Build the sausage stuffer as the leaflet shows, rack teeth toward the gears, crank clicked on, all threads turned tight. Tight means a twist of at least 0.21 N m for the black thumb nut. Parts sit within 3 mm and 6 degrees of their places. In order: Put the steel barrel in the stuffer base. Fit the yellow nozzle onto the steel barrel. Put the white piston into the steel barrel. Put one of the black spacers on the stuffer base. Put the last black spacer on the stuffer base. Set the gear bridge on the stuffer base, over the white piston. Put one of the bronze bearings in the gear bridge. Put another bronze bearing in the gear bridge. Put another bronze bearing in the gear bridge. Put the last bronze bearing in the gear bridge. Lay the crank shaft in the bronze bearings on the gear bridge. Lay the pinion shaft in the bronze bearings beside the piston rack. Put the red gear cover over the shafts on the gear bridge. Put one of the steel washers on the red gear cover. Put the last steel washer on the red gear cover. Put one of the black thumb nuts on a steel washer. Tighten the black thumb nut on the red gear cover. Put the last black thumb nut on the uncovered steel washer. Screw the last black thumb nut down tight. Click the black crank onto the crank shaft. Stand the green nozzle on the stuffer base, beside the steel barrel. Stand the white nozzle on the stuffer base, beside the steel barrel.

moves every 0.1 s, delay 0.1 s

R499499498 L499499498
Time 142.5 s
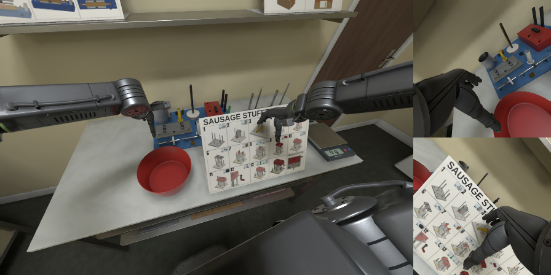C547 R554592344500600500463500593081t513490603i518589604m503590605r489590602l476588586e600504274 L447592350500600500537500407081t513510603i518411604m503410605r489410602l476412586e403531275 E478547

R499497498 L499497498
R499492498e500493502 L499492499e500493501
R500484499e500485502 L499484499e501485501
R500475499e499477501 L500475499e501477501
R500468498e495469499 L500468498e500473500
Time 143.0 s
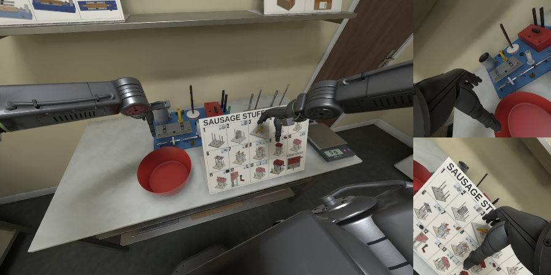C547 R554592344500600500463500593081t513490603i518589604m503590605r489590602l476588586e599504274 L447592350500600500537500407081t513510603i518411604m503410605r489410602l476412586e403531274 E478547

R500466498e495467498 L500466498e500472500
R499468498e497469500 L499468498e500472500
R499470499e499472501 L499471498e500473500
R499472499e500473502 L499473499e500473501
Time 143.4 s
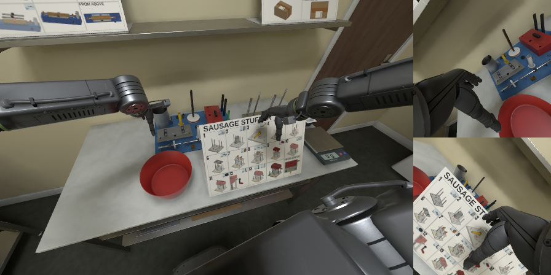C547 R554590344500600500463500593081t513490603i518589604m503590605r489590602l476588586e598502273 L447590350500600500537500407081t513510603i518411604m503410605r489410602l476412586e403531274 E478547

R500473499e501474502 L500473499e500473501
R500472498e500473502 L500473499e500473501
R500471498e500472501 L499472498e500472500
R499471498e500473502 L499472498e500473500
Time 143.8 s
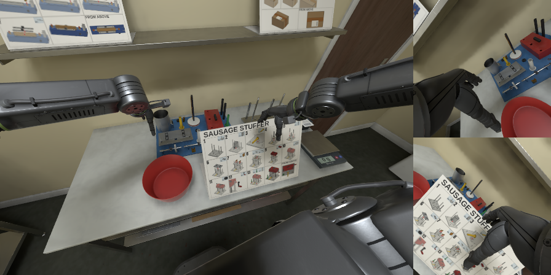C547 R554590344500600500463500593081t513490603i518589604m503590605r489590602l476588586e598502273 L447590350500600500537500407081t513510603i518411604m503410605r489410602l476412586e404531274 E478547

R499473498e501475503 L499473498e500473501
R499478498e505480505 L499477498e500476502
R500485499e506487505 L499485498e500482502
R500492499e504494504
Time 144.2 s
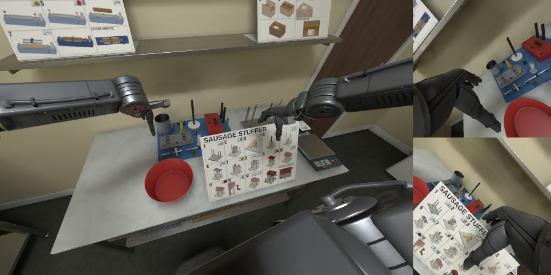C547 R554591344500600500463500593081t513490603i518589604m503590605r489590602l476588586e599503273 L447591350500600500537500407081t513510603i518411604m503410605r489410602l476412586e404531274 E478547

Re501498502
R499498498
hold
hold
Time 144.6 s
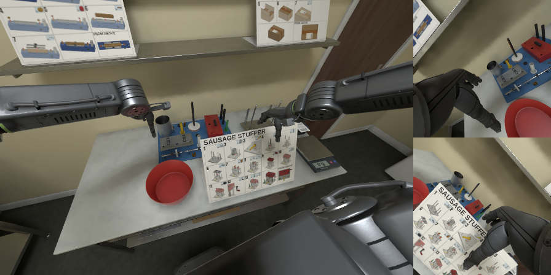C547 R554592344500600500463500593081t513490603i518589604m503590605r489590602l476588586e600504274 L447592350500600500537500407081t513510603i518411604m503410605r489410602l476412586e403531274 E478547

hold
hold
R501499499 L500499499
R503498500501502501500e505504499
R506497501501504503500e510509495
